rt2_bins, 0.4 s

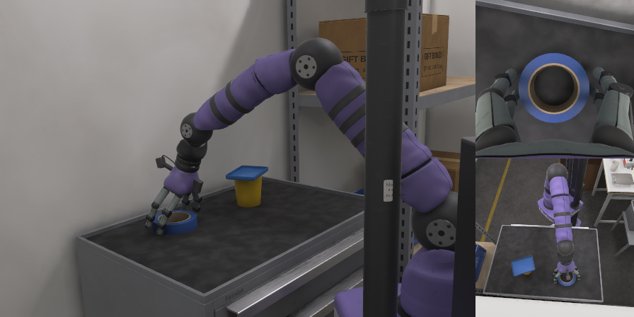R 411 531 21, 21 31 -93, 84 -55 0, 120, tips 19 -68 147, 18 68 147, -18 68 147, -18 -68 147. Camera -741 372 425, 98 -1 -22, -2 -100 -5

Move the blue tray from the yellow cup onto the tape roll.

0 135 118 184 131 127 130 5 128 126 128 128 130 128 128 129 128 128 127 128
